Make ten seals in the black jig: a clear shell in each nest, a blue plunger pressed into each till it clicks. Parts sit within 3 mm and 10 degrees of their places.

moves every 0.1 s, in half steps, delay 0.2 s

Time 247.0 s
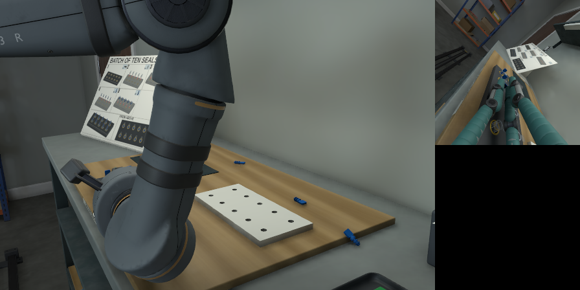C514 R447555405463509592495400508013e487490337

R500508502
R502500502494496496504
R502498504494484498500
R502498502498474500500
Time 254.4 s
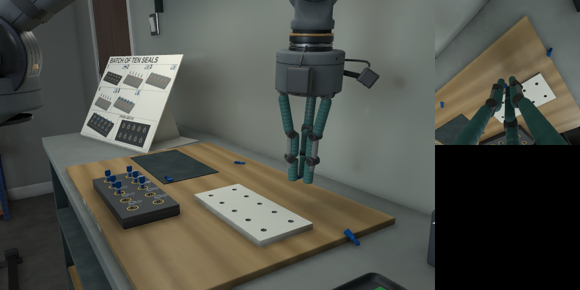C514 R524550396494599510565511425013e475448375

R387494513552410501500e478476429
R387494513558414495500e484486425
R388494511562418490500
R392494510563426484500
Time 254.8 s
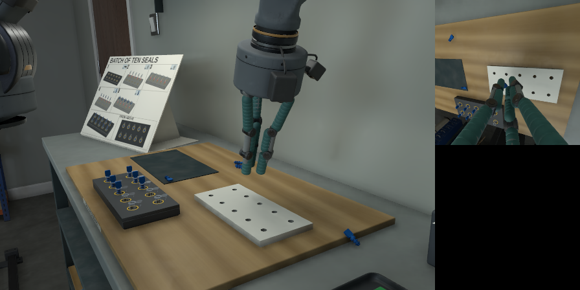C514 R501548399481593533596524488013e469442362

R397494512563432480500
R405496512563438476500
R414496509566442472500
R424498506568446468500
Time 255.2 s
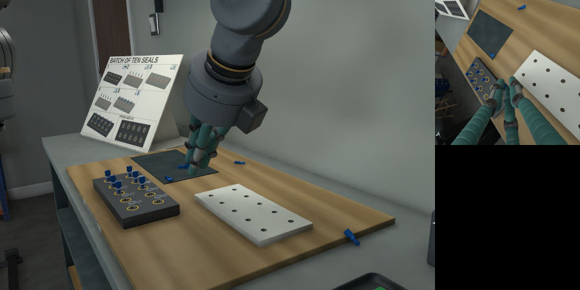C514 R477546401467574558588502547013e469443352

R446498505572450462500
R470496502578454455500
R488496499583460449500
R496498498585466443500
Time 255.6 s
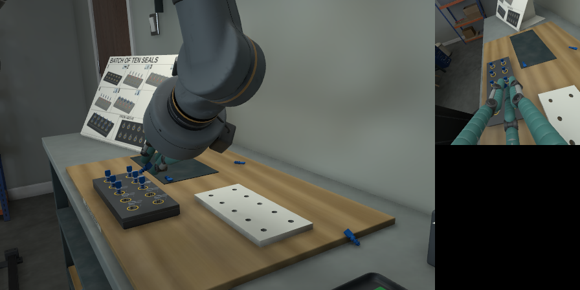C514 R463545402457548576558450565013e480455343

R500500498577474439500
R500502500565482440500
R500510500543490455500
R500520500525494475500
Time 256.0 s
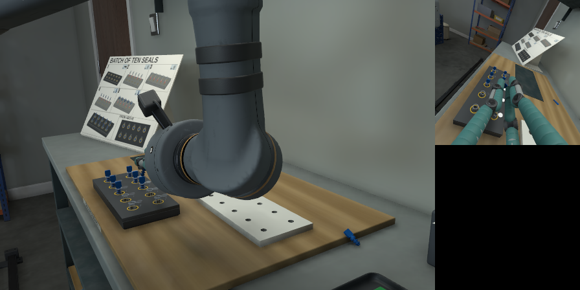C514 R462545402451518585513405528013e489475338

R500522500511498487500
R500522500
R500514500
hold
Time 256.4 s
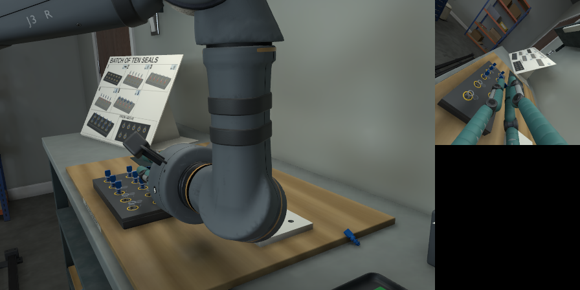C514 R462549402450511586495401510013e491482338

hold
hold
hold
hold
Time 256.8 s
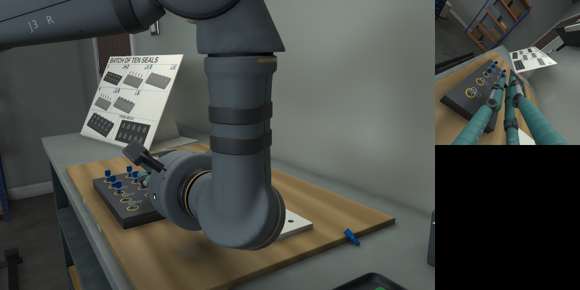C514 R462550402451512586495401511013e491482338

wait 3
R500504500
R500508500
R500510500
R500510500500500500490
R500510498
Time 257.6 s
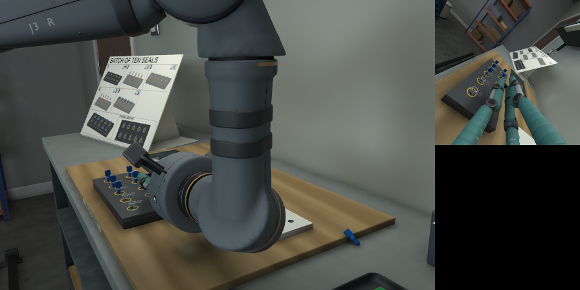C514 R462551402450512586495401511013e492484338

R500512498
R500512500
R500510500
R500512500
